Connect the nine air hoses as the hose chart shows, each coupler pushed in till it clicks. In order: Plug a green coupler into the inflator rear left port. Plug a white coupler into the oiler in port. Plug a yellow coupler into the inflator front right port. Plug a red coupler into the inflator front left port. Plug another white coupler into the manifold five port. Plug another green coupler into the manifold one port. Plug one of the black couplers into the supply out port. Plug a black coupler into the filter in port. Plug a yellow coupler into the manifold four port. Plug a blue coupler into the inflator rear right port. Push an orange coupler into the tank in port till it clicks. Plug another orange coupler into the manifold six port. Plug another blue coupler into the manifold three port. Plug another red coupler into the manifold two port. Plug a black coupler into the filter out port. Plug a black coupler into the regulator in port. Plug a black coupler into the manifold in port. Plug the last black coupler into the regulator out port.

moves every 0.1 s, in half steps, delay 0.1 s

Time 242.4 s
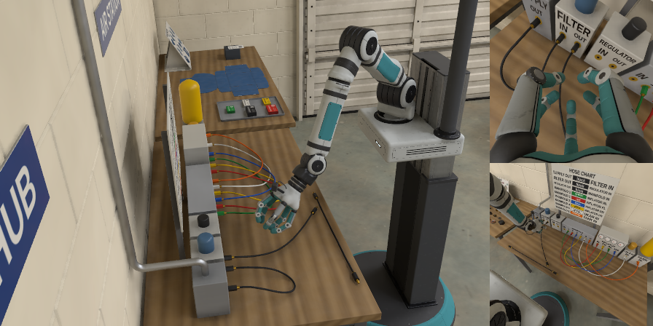C529 R508746581438571466499542591045t500470647i528491647m517525647r482525646l471491646e586615638

R541502560550438503500
R540502558548438503500
R540502557546438502500
R540502557544438502500
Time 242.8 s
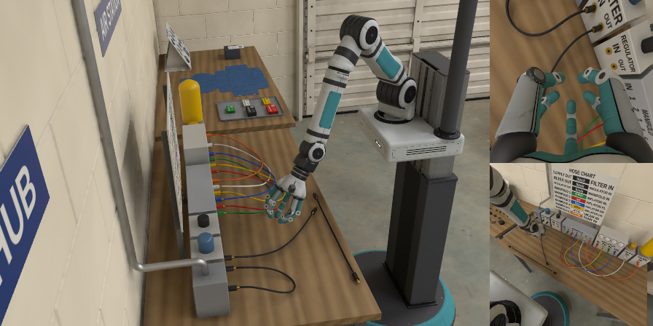C529 R517747593451581468455507589045t500470647i528491647m517525647r482525646l471491646e588608646

R538502557539438501500
R537502555537438500500
R537504555534438498500
R538504557533436499500
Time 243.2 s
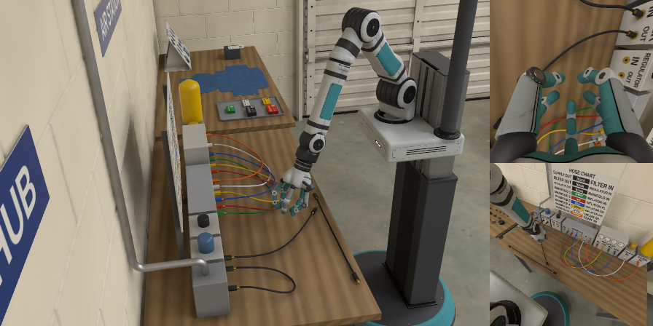C529 R525748603462589474423486563045t500470647i528491647m517525647r482525646l471491646e591604651

R535502555530434497500
R535502554525436494500
R535504554523436493500
R538504557525432492500
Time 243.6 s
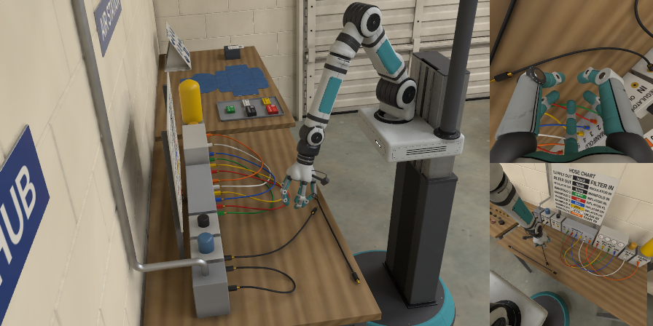C529 R534749616476595481403478510045t500470647i528491647m517525647r482525646l471491646e592601656

R540504557525426492500
R542504556524426490500
R542508556526426488500
R537512553525426486500
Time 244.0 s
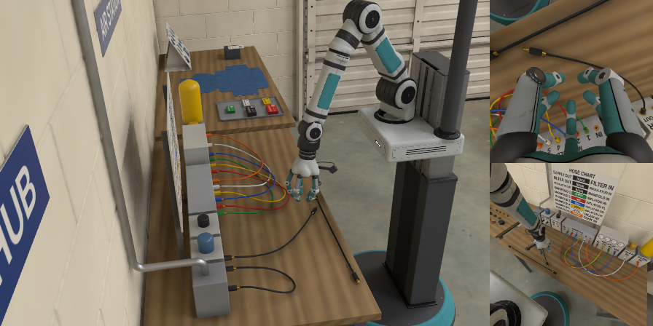C529 R542750628490599489411486456045t500470647i528490647m517525647r482525646l471491646e593600659

R534518548525430486500
R527524539522438487500
R521528528518450488500
R514534517512466491500
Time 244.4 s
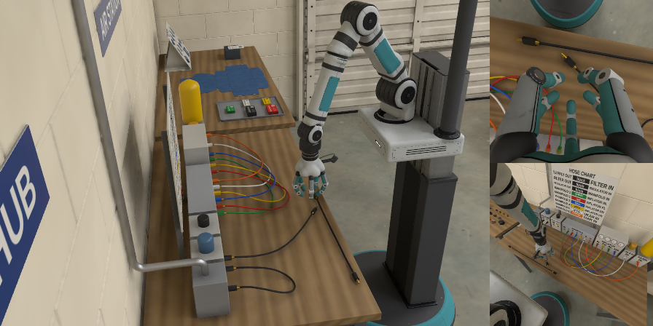C529 R550754638502600505445505417045t500470647i528490647m517525647r482525646l471491646e590602658

R509534510507482494500
R503524505503492497500
R503512503
R502504502
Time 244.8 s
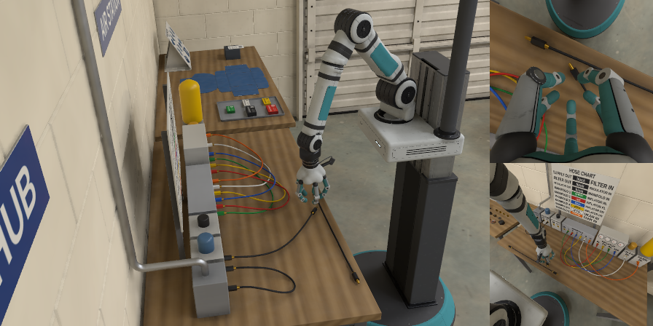C529 R552761641506599512460513409045t500470647i528490647m517525647r482525646l471491646e585607655

R502502502
hold
hold
R503516497500504500500
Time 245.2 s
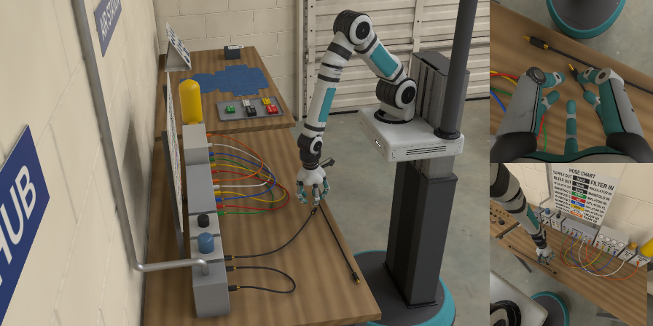C529 R552762641506599512460513409045t500470647i528490647m517525647r482525646l471491646e584607654

R506534492500506500500
R508542488500508500500
R508542488498508502500
R507538494
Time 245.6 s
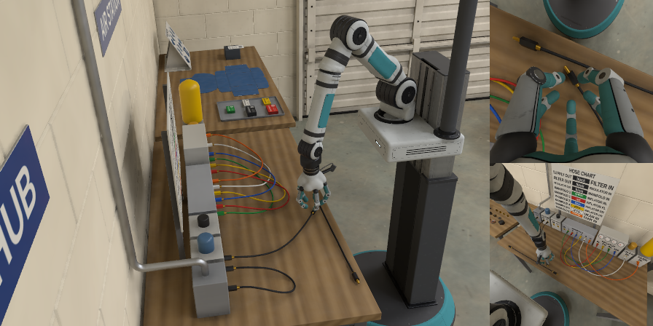C529 R552768639506599512457514411045t500470647i528490647m517525647r482525646l471491646e581612651

R504532501
R500524502
R500514502t500502500i498501500m499498500r501499500l501501500
Rt500501500i495502500m497496500r503496500l504502500
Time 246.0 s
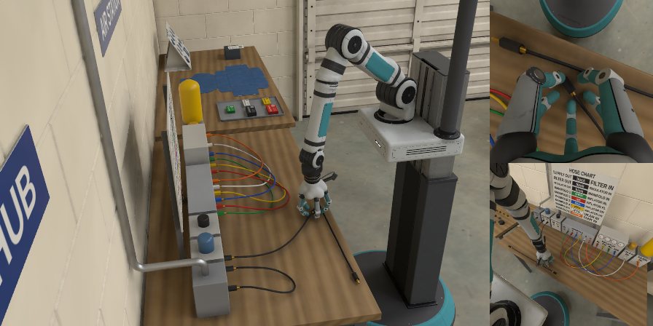C529 R553776638506599512455513412045t500469647i528490647m517525647r482525646l471491646e577617648

R500506500t500501500m497496500
R500506500498500500500i495502500m497496500r503496500l505501500
Rt500502499i499500499m499499499r501499499l501500499
Rt500506498i495501498m497496498r503496498l505501498
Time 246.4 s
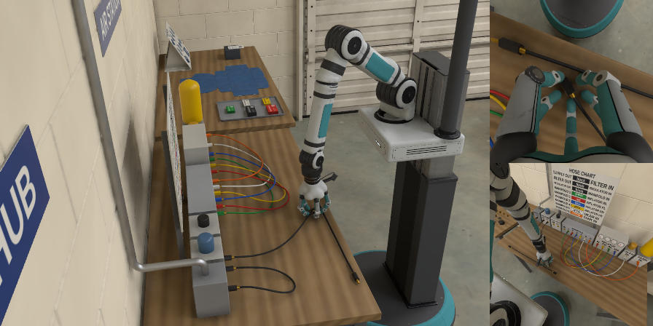C529 R553776638506599512455514412040t500467647i524492647m515521647r485521647l475492647e577617647

Rt500510497i492503496m495493496r505493496l508503496
Ri492503496m495493496r505493496l508503496
Rt500509497
Rt500506498i497501499m498497499l503501499
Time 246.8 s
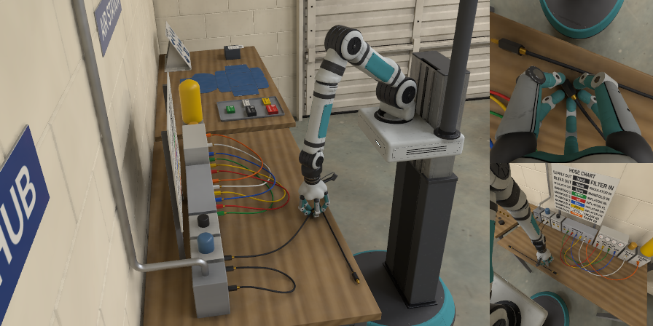C529 R553776638506599513455514412027t500472645i517495643m510515643r489515643l482494643e576617647

R500502498500500500500r502498499
R497498497517500492500
R496492493535500482500t500506498l501500500
R496490493544500478500t500505499i499500500m498497498r503497499
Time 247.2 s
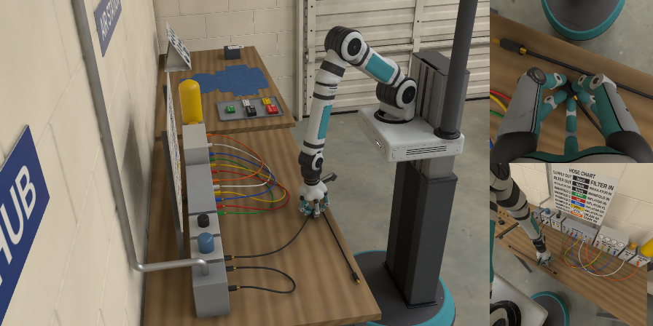C529 R553776638509598518455520413025t500473645i514495642m510514644r489515643l485495642e576619645

R497488495546500477500t500503500i498500500l502500500
R499492496539500481500t500502500m497497499r502497499
R499496496529500485500t500503500i498501500r503497499l502501500
R500498498517500492500t500503499i497501499m497497499l503501499
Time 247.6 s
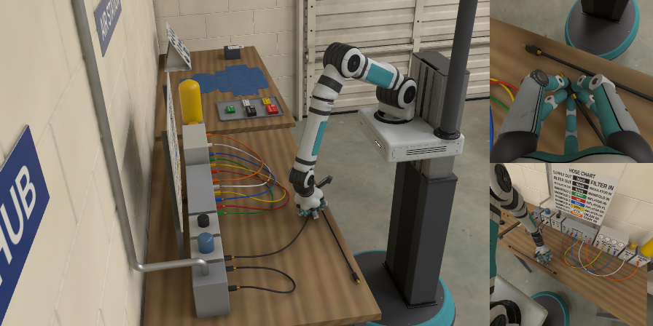C529 R553774637524585547461553424020t500478644i513495643m510512643r490513643l486495642e574630636

Rm496497498r503497499
Rt500502499i497501499m496497498r504497498l503501499
Rm496497498l503501499
Rt500501500
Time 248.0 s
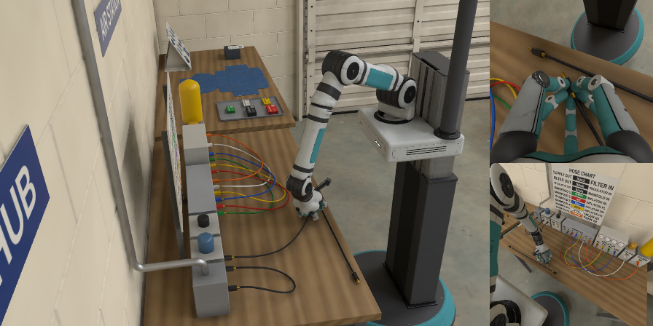C529 R552774637527580553463560429016t500481643i512496643m509511643r490511643l487495643e573633633

Rt500501500i497502499r504497498
Rm496497498
Rt500501500l503501499
Ri496502498r504497498l504502499
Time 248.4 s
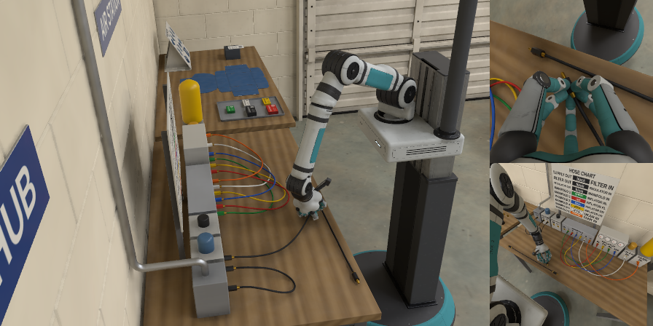C529 R552774637527580553463559429015t500483643i512496643m509510643r490511643l487495643e573633633

Rt500501500m496496498
Rr504496498l504502498
Rt500501500i496502498m495496497
Rm495496497r505496498l504502498
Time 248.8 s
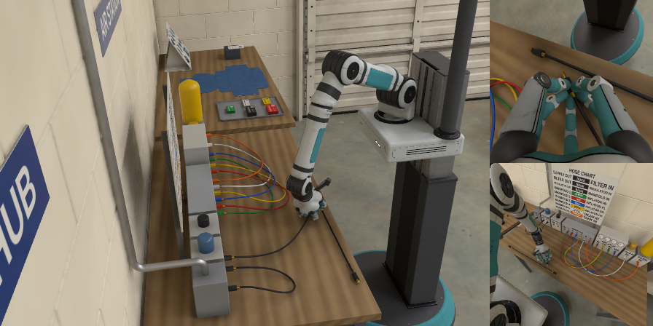C529 R552774637527580553463559428014t500483643i512496643m509510644r490511644l487496644e573633634

Rt500503499i492503496m493494495r507494495l507503496
R503494503t500512494i481507487m486484486r514484486l519507487
R503492503t500520486i470511474m479474473r521474473l530511474
R500484502t500520485i468511471m478473471r522473471l532511471
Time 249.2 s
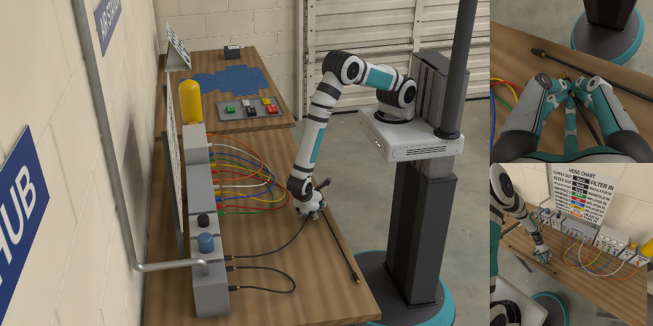C529 R552774637527580553463559428010t500487642i511496643m509509643r491510643l488495643e573633634

R500476502500498500500
R502464500500492502500t500518487
R502456498501482504500
R496456493501470506500
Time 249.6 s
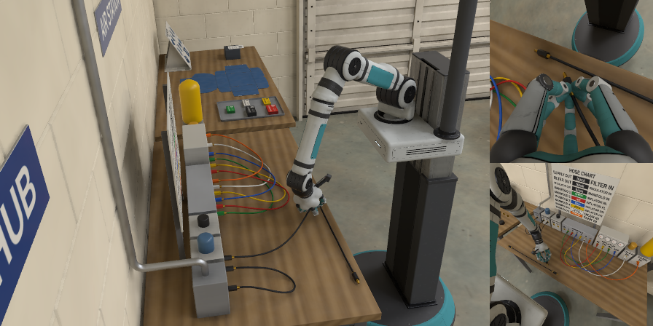C529 R552769637525581554465559428006t500489641i510495643m508506642r491507642l489495643e575629634

R491460488502462508500
R483464479502454510500
R477466470503450512500
R471474464503448512500
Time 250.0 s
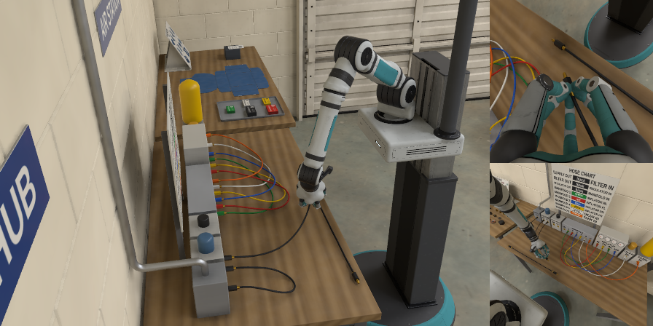C529 R549760634506581559482559421006t500489641i510496643m508507642r491507643l489495643e583622633

R468482460503446512500
R464490459504446509500
R461496458506446509500
R461498456506446509500
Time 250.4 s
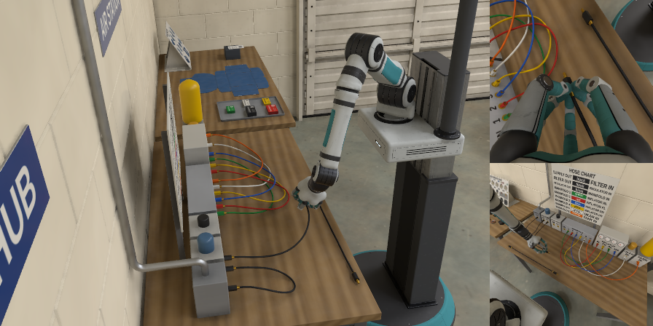C529 R541756625476579557509560421006t500489641i510495643m508506642r491507643l489495643e590619629

R460498452506446509500
R458498452506446509500
R454500451508446508500
R451498450508446508500
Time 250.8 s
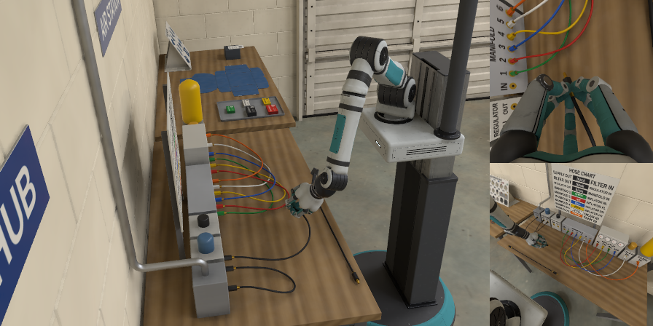C529 R531756614451574546535565433006t500489641i510495643m509506642r491507642l489495643e592621626

R451498448508446506500
R449498446508446506500
R446500445508446508500
R442502446510446508500
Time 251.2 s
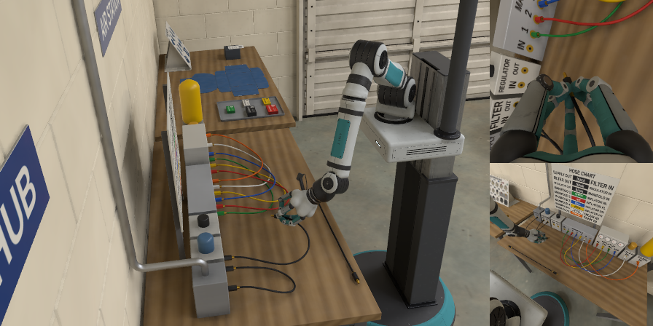C529 R520756602433569528555571456006t500489641i510495643m509506642r491507642l489495643e591624624

R436504447510446508500
R427510451512448509500
R420516457512450509500
R421522469512456508500
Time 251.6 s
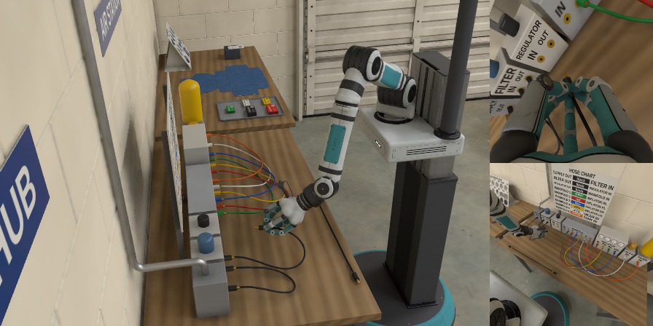C529 R506757589422563505562577486006t500489641i510495643m509506642r491507642l489495643e586629624

R426524482510468506500
R440522491505482505500
R454518496
R471510498
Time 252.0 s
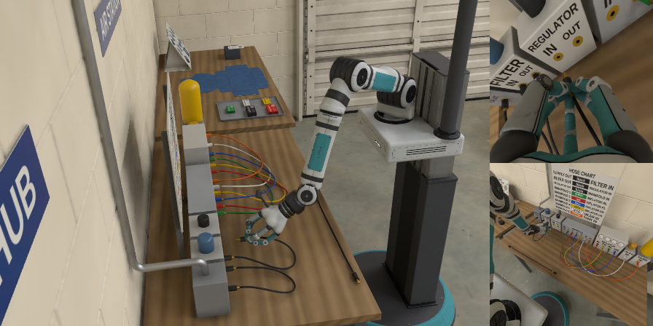C529 R490763583421560491559580507006t500489641i510495643m509506642r491507642l489495643e577637626

R484504502
R495502503
R498500502
hold
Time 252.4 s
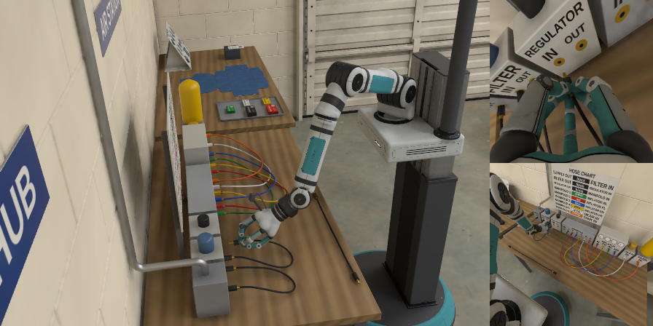C529 R486765583420560490559580507006t500489641i510495643m509506642r491507642l489495643e575641626

hold
hold
R493496504494502508500
R486494503487506513500
R482494502485508516500
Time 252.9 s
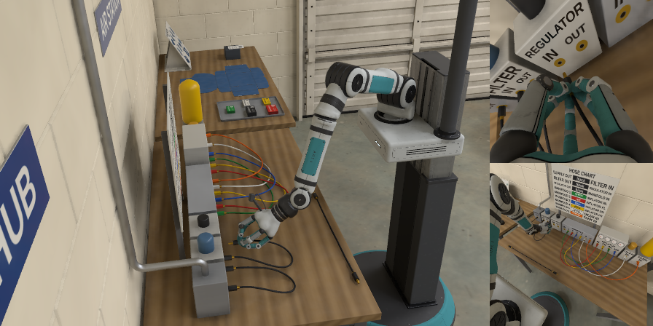C529 R485765583419558489558582505006t500489641i510495643m509506642r491507642l489495643e574641626

R484496500487508513500
R485500499492506508500
R487500499495502505500
R491500498498500502500
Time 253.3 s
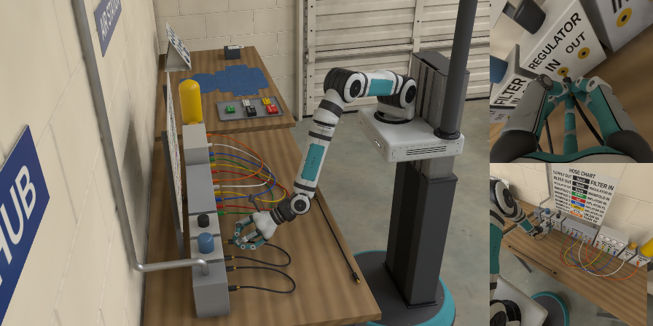C529 R481764582414549489550586495006t500489641i510495643m509506642r491507642l489495643e573646625

R496502499
R498502498
R498502498
R496498501
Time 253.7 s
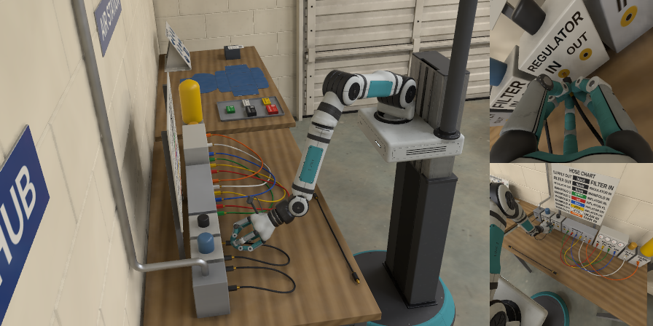C529 R479765582413549489549587495006t500489641i510495643m509506642r491507642l489495643e572647625

R496496501
R492496502
R490496502
hold
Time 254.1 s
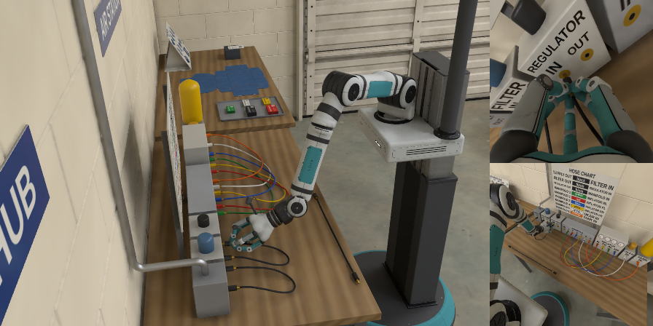C529 R478765581413549489550587495006t500489641i510495643m509507642r491507642l489495643e572648625

hold
R485496499
R479496499
R477496499
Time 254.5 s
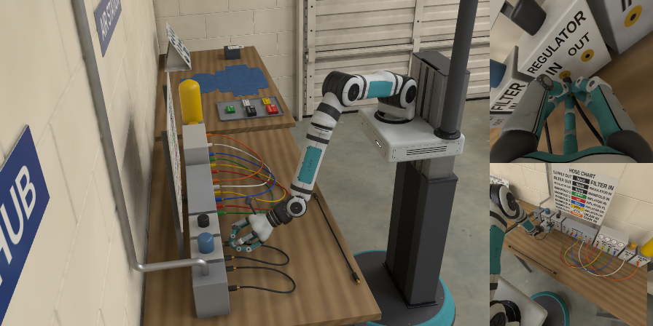C529 R478765581413549489550587495006t500489641i510495643m509507642r491507642l489495643e572648625

R475496498
R471494498
R469492497
R469492497
